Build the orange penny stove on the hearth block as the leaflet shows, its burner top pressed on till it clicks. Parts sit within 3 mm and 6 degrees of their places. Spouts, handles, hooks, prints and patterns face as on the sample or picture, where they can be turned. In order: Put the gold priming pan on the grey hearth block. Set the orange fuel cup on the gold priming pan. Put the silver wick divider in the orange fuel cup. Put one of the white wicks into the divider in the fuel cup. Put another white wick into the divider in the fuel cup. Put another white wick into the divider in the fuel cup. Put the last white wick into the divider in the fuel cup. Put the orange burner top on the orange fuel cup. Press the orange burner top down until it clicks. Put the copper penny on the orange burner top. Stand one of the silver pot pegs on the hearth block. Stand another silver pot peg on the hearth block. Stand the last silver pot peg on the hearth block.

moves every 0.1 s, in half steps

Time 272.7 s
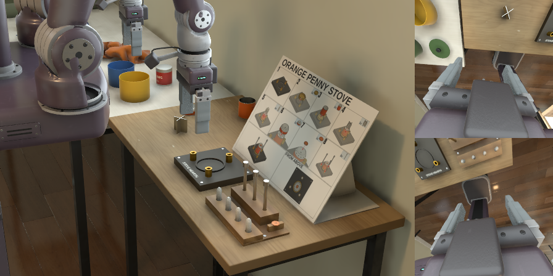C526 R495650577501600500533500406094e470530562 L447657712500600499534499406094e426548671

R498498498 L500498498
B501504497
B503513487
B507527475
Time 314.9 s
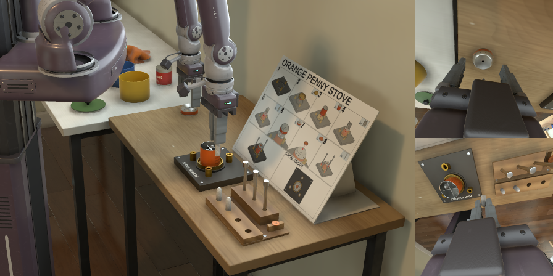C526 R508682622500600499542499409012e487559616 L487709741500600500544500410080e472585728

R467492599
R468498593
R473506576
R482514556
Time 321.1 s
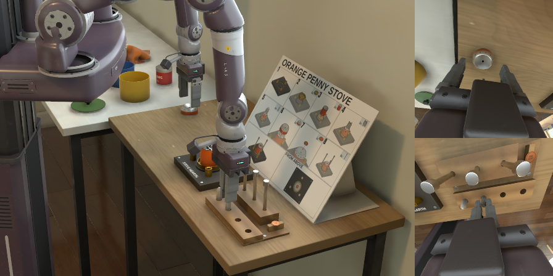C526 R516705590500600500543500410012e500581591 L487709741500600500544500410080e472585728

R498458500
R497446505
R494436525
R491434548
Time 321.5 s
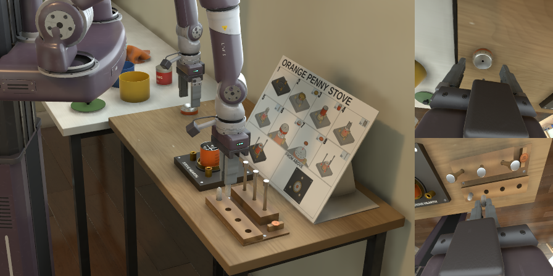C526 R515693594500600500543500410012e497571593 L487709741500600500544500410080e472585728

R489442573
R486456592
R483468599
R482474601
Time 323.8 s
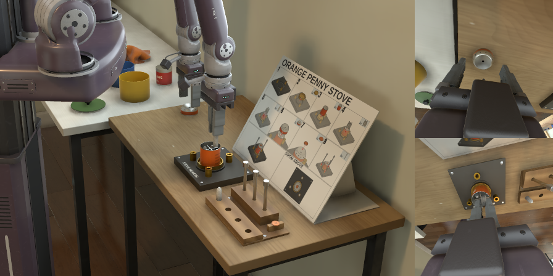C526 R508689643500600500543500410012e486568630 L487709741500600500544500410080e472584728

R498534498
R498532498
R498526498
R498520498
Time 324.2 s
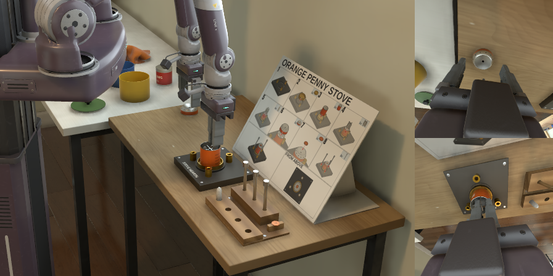C526 R508696644500600500543500410012e487574631 L487709741500600500544500410080e472584728

hold
hold
hold
hold
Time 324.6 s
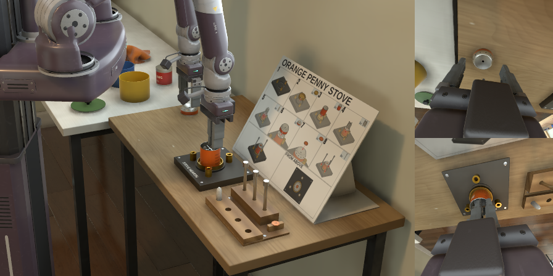C526 R508698644500600500543500410012e488575631 L487709741500600500544500410080e472584728

R498498498500500500516
hold
hold
hold
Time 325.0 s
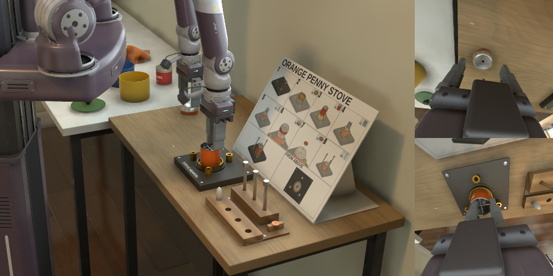C526 R508698644500600500543500410028e488575631 L487709741500600500544500410080e472584728

R499492496
R499482494
R499474482
R499474462
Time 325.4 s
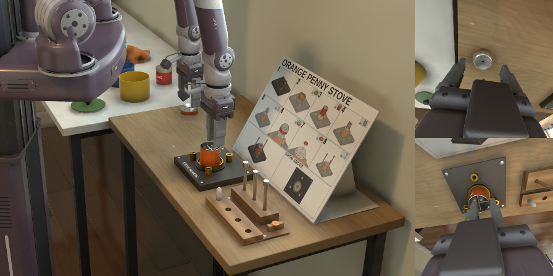C526 R508694641500600500543500410028e487572630 L487709741500600500544500410080e472584728

R502484435
R502500412
R504512398
R505518393
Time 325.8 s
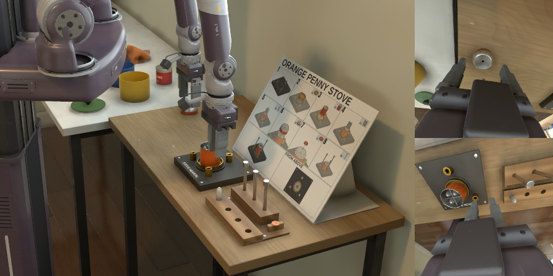C526 R510695623500600500543500410028e491570618 L487709741500600500544500410080e472584728

R504524398
R502528402
R501534418
R501538441
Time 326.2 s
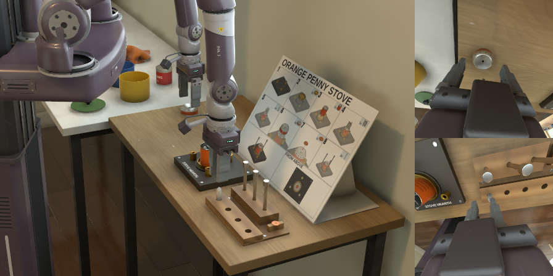C526 R510701604499600500543500410028e496575604 L487709741500600500544500410080e472584728

R500536465
R499528486
R499518496
hold
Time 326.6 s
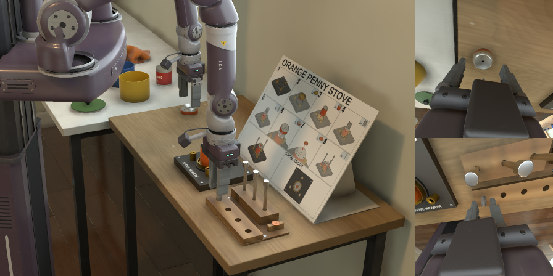C526 R510707601499600500543500410028e498581601 L487709741500600500544500410080e472584728

hold
hold
hold
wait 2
R500498498500502500500
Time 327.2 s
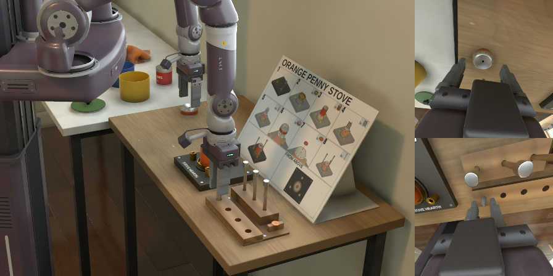C526 R510707601500600500543500410028e498581601 L487709741500600500544500410080e472585728

R500498498500502500482
hold
R498500500
hold
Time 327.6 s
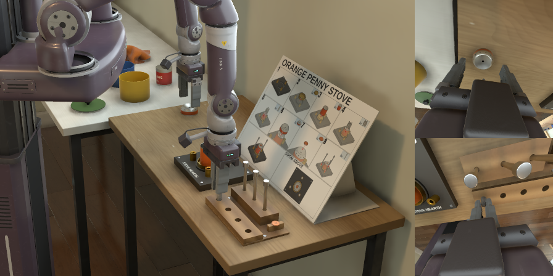C526 R511707601500600500542500409012e498581601 L487709741500600500544500410080e472584728

R498498498
R498488498
R498474498
R496458501
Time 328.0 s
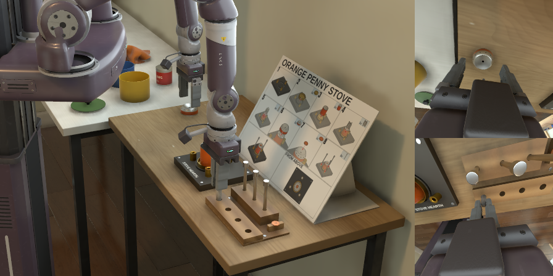C526 R511703601500600500542500409012e498579601 L487709741500600500544500410080e472585728

R497448507
R493442528
R489442553
R485448574500500500500
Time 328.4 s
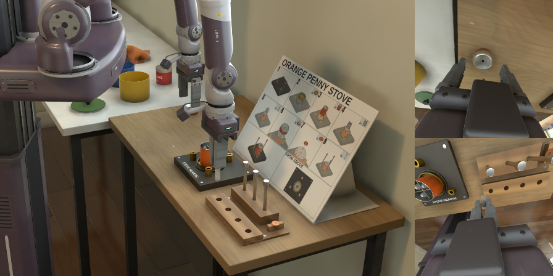C526 R509691609500600499542500409012e493568605 L487709741500600500544500410080e472585728

R483454586
R482460593
R481466595
R482472589
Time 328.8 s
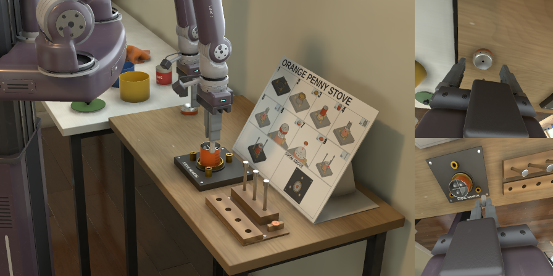C526 R506683629500600499542499409012e486561619 L487709741500600500544500410080e472585728

R484480578
R489496561
R491510542
R496518521
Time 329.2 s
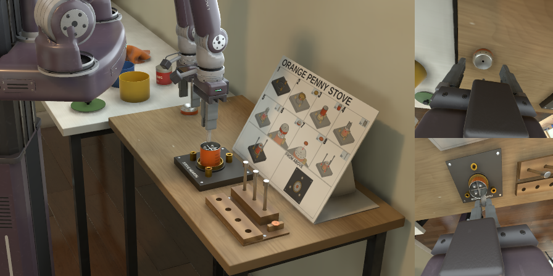C526 R504683641500600499542499409012e482561627 L487709741500600500544500410080e472584728

R497518507
R498512498
hold
hold
hold
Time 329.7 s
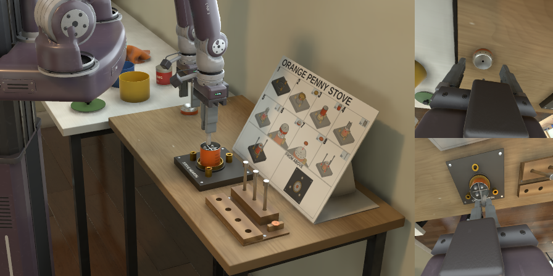C526 R504686641500600500542500409012e483563628 L487709741500600500544500410080e472584728

hold
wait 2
R498508498
R498518498
R498528498
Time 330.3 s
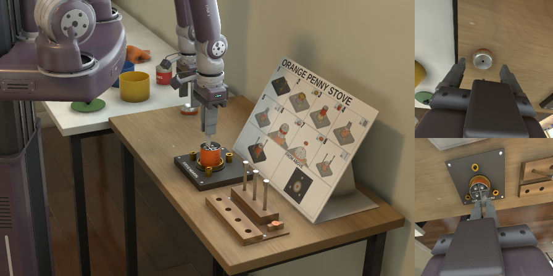C526 R504688641500600500542500409012e483565629 L487709741500600500544500410080e472584728

R500532498
R498534498
R498534498
R498528498
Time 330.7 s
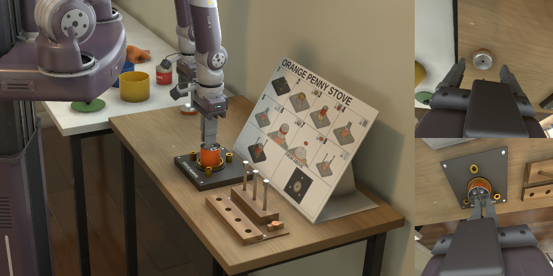C526 R504695641499600500542500409012e486571630 L487709741500600500544500410080e472584728

R500520498
hold
R497502496
hold
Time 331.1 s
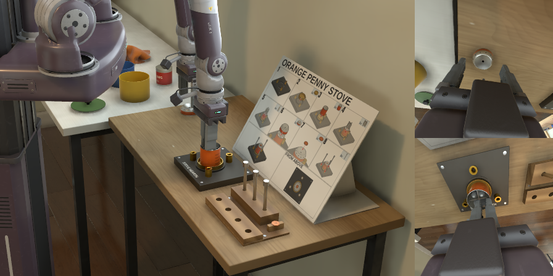C526 R504698641500600500542500409012e486574631 L487709741500600500544500410080e472584728

hold
R498498498500502500516 L498510498500508500500
L498522500500516500500
L498530500500514500500
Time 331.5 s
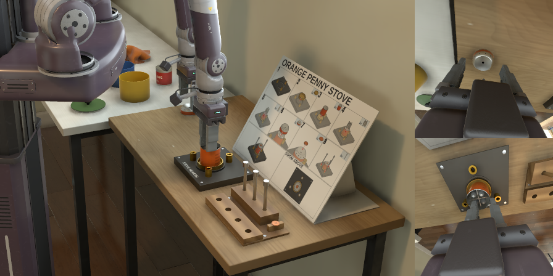C526 R504698641500600500541500409028e486574631 L487711741500600500539500408080e472587728

L498532500
L498528498
R498496498 L498520498502500498471
R499486496 L497510496
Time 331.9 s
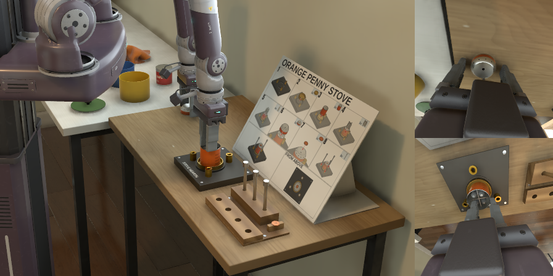C526 R504698641500600500542500409028e486574631 L487718742500600500537500407072e473593729

R502474489 L497502496500500500500
R517462469500510498500
R531454446500520498500 L498498498
R541456425500530500500
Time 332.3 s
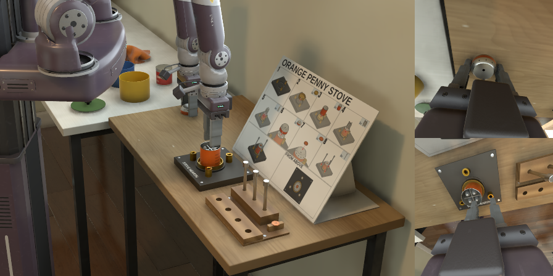C526 R507691635500600500535500406028e487567625 L487718741500600500537500407057e473593729

R549462414500534500500 L498496498500500500490
R551468409500536500500 L499484494
R552470407500538500500 L501470486
R552474405498536500500 L507458458
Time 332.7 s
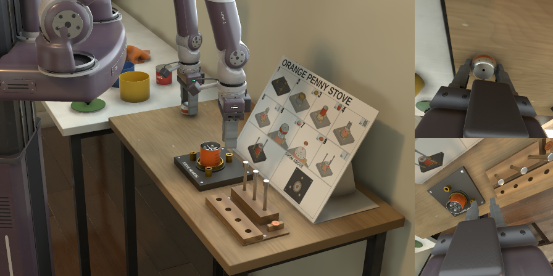C526 R518684617500600501510501400028e491562610 L487715740500600500537500407057e473590728

R554478405498536500500 L511454427500498500500
R554484405498536498500 L515456404
R555488402498538498500 L517460391498498500500
R553498403498538500500 L518464387498496500500
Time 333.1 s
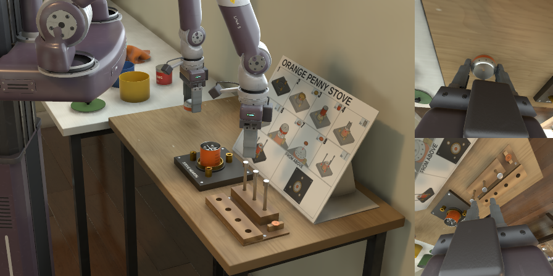C526 R529680597500600500483500401028e494563596 L490706722500600501538501407057e477580715

R554510405500538500500 L518466387
R549532412500538498500 L520468385498498498500
R543554425498536498500 L518470385498498498500
R531576446498536498500 L518472385498498500500
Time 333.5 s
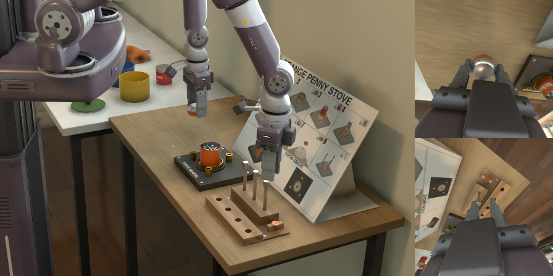C526 R540686579499600501458500409028e499573584 L494700699500600500540500408057e481573697

R520590464498534498500 L520472385
R509588482498524498500e511556492 L520472385498498500500e484484411
R503574493 L518472385498496500500e477486417
R498552500500504498500 L518474385
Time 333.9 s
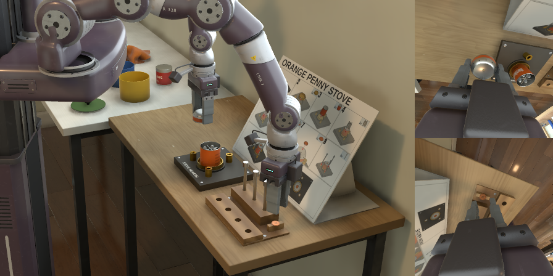C526 R543704574499600500443499418028e503589581 L498694676500600501542501409057e480569679

R498532500 L518476385498498500500
R498514502 L518478389498498500500
L516484396496498501500
L511494415496498501500
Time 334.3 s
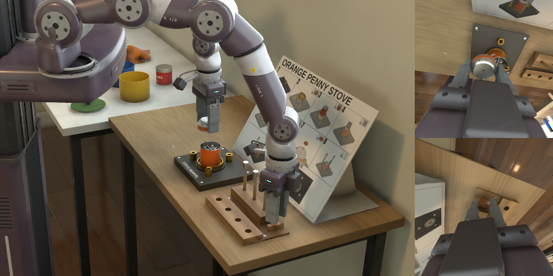C526 R542708574500600500442500418028e504593581 L502690653500600501543501410057e478568664

L509504437
L506514466
L502518487
L500512498
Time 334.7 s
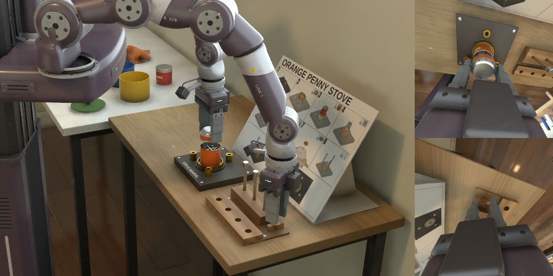C526 R542708574500600500442500418028e504593581 L503693644500600500543500410057e478571659

L498504502
R498496500
hold
hold
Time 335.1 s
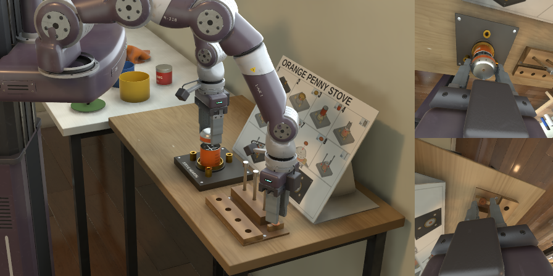C526 R543708573500600500442500418028e504593581 L503693644500600500543500410057e478572659

hold
R498498502
R499498504 L498498502
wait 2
L498500502
hold
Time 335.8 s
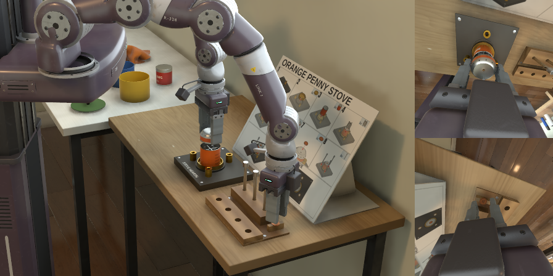C526 R543708574500600500442500418028e504593581 L503693644500600500543500410057e479572659

hold
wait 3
L498508502
L497520505
L497528505
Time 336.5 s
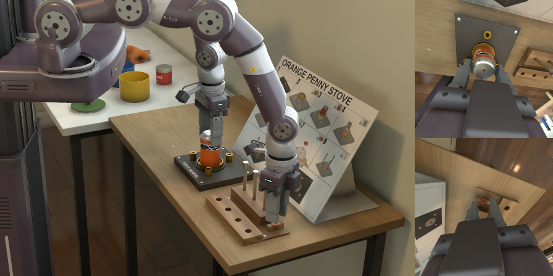C526 R543708574500600500442500418028e504593581 L503696645500600500543500410057e479574659

L498528502
L498524502
L498518502
hold
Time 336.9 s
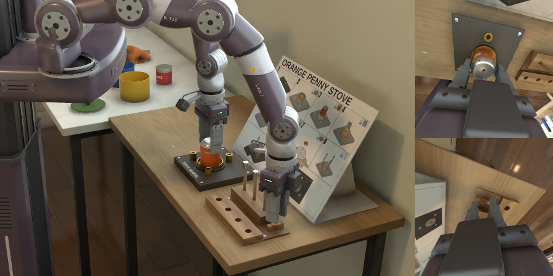C526 R543708574500600500442500418028e504593581 L503701645500600500543500410057e481578658

L498502502
hold
hold
L498498502500500500510
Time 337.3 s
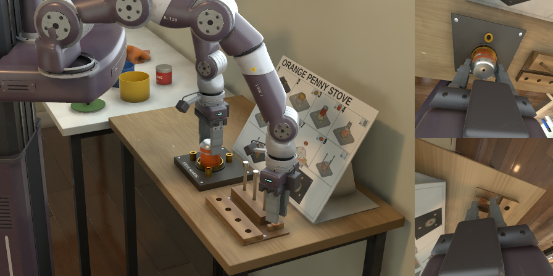C526 R543708574500600500442500418028e504593581 L503702645500600500543500410057e481579658

L498498502500500500509
hold
L498498500
L498496500
L498492500
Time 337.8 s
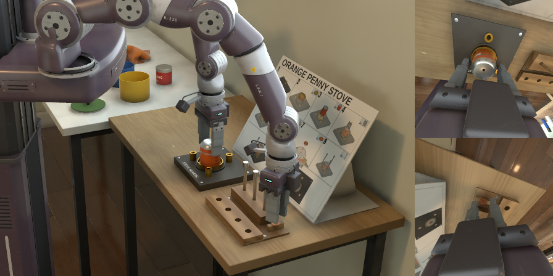C526 R543708574500600500442500418028e504593581 L503701645500600500543500410066e481579658

L498484502
L498476502
L496470503
L498474500
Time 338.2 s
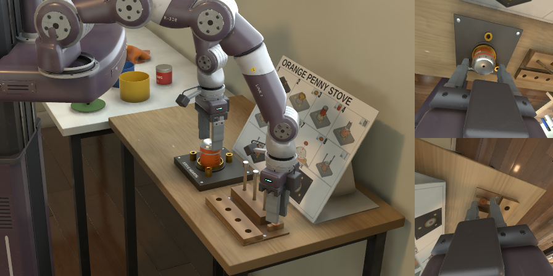C526 R543708574500600500442500418028e504593581 L503697645500600500543500410066e480575659

L498484500
L498492500
hold
hold
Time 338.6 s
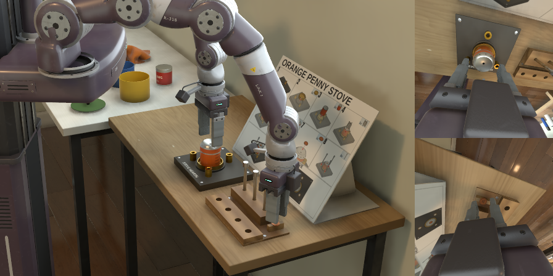C526 R543708574500600500442500418028e504593581 L503695645500600500543500410066e479573659

L498500502500500500460
L498498502500500500460
L498498502500500500472
hold
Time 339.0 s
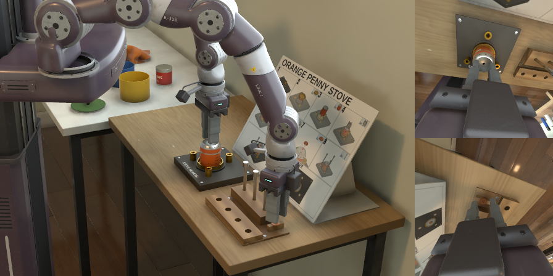C526 R543708574500600500442500418028e504593581 L503695645500600500543500410024e479573659

hold
L498502500
L498506500
L498508500
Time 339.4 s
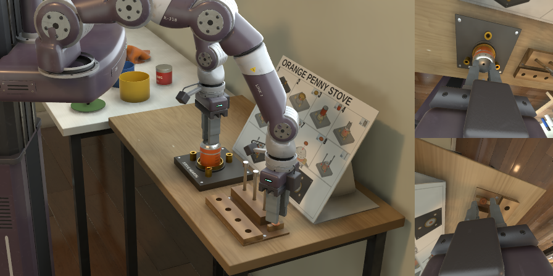C526 R543708574500600500442500418028e504593581 L503696645500600500543500410024e480574659

L498508502
L498506502
L498508502
L496512503
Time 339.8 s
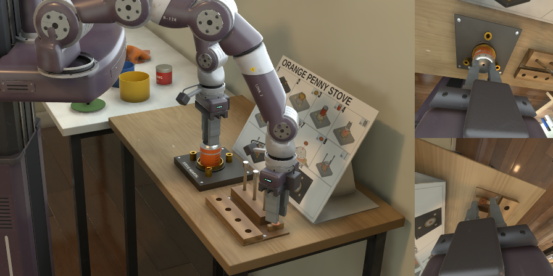C526 R542708574500600500442500418028e504593581 L503697645500600500543500410024e480575659

L496514503
hold
hold
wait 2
R501504504
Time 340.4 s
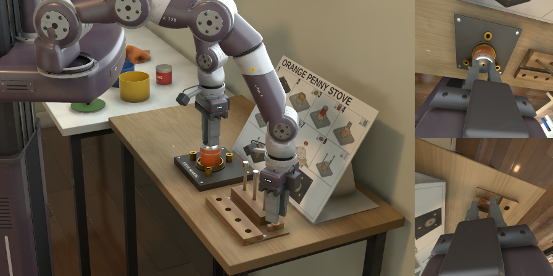C526 R542708574500600500442500418028e504593581 L503697645500600500543500410024e480575659

R503510504
R503516504
R502520502 L496514503
R500516502
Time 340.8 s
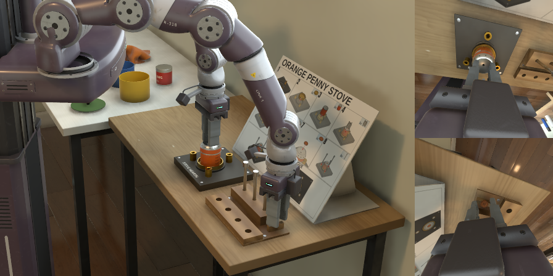C526 R543712574500600500442500418028e504597581 L503697645500600500543500410024e480575659

R498512502
hold
hold
R500506502500500500486 L496502503
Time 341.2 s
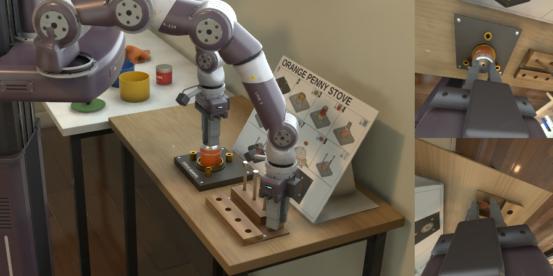C526 R543712574500600500442500418028e504598581 L503697645500600500543500410024e480575659

L497488505
L495470517
L492454532500500498540
L484456560500500498540
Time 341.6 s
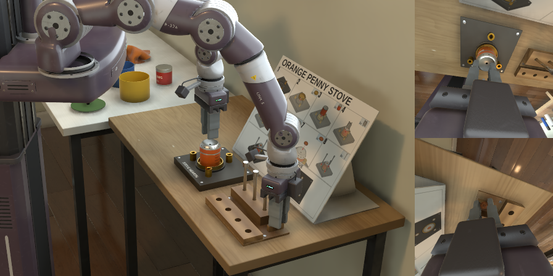C526 R544712574501600500442500418018e504598581 L503691649500600500543500410035e478570662

R494502499500500502494 L479464583500500500540
R494492501 L477474598502500502517
R496474501500498500500 L478480604
R498442502500492498500 L474484604
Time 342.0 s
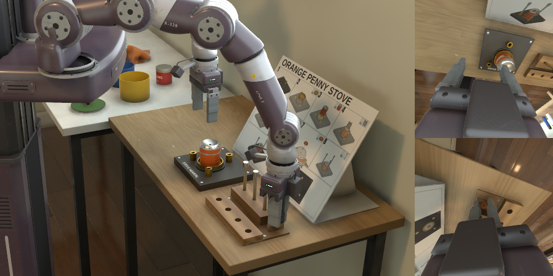C526 R544710574500600500443500418018e504596581 L499686667500600500543500410080e476562674

R495418505500484500500 L472486605
R492402512500476502500 L472490603e486490568
R489394518500470502500 L476494600
R482396534500468502500 L479500587
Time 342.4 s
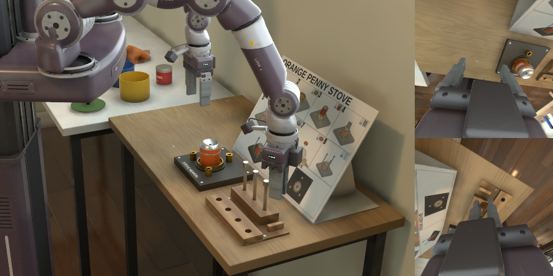C526 R542692576501600500456501410018e501578583 L494683688500600499543499410080e474559688

R472406548500466502500 L484506568
R461428566500466502500 L489512543
R454450582500466502500 L494514521
R448472593500466500500 L496510509
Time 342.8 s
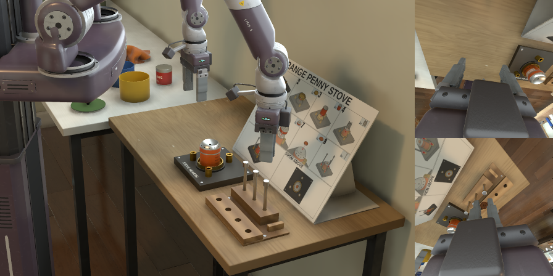C526 R535676589501600500479500402018e495562591 L492686698500600499543500410080e474561695

R444490596500466502500
R444502596500466502500
R446510595502466502500
R447516597502466500500
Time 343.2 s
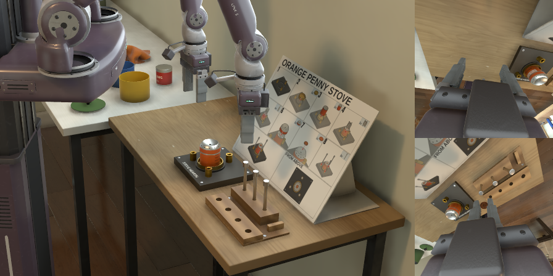C526 R525676610500600499504499400018e491558605 L492686698500600500543500410080e474561695

R446522595502466500500
R446524593502466500500
R446528593500466502500
R447530591500466502500
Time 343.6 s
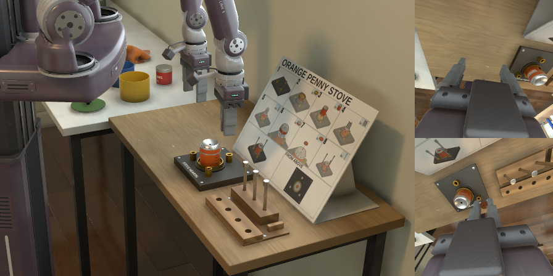C526 R514681629500600499528499404018e487560619 L492686698500600500543500410080e474561695

R451534586502468500500
R460536568502480500500
R468536548502492502500
R483530528
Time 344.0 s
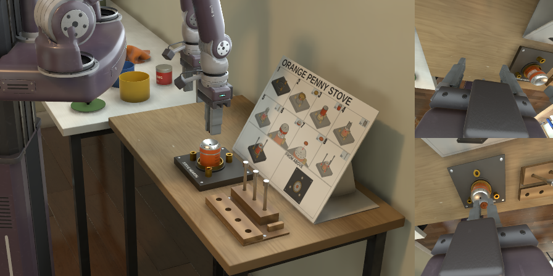C526 R506688644500600499542499409018e484566631 L492686698500600500543500410080e474561695

R494524509
R498514498
hold
hold
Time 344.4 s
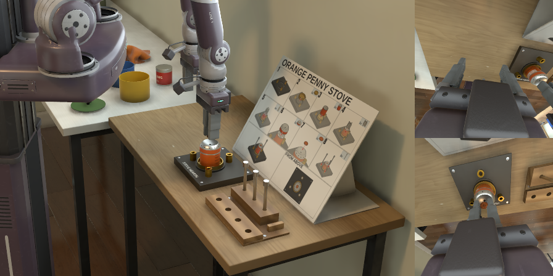C526 R506692646500600500542500409018e485570632 L492686698500600500543500410080e474561695

hold
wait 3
R499498496 L499498496
hold
hold
